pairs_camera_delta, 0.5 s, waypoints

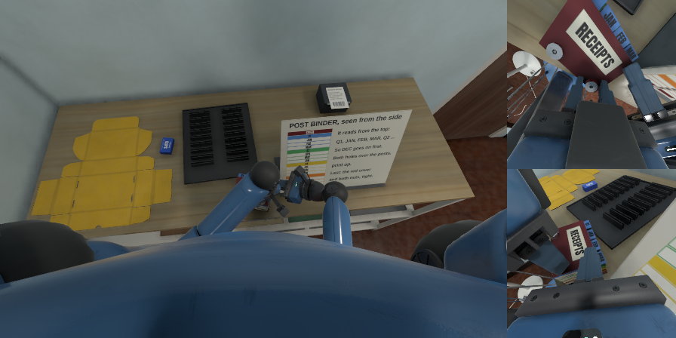R 62 51 815, -81 -11 58, 38 -85 37, 0. L 29 108 789, 0 41 91, 89 -41 19, 31. Base. Head 0 66. Camera 854, 0 -41 -91

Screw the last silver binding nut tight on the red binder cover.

R: position x=+0 y=+2 z=+3 rotation rx=-0.5 ry=+0.4 rz=-0.2 | L: position x=+0 y=+0 z=+1 rotation rx=+0.0 ry=-11.8 rz=-26.3 grip=-31 | base forward=+0 left=+0 turn_left=+0.0
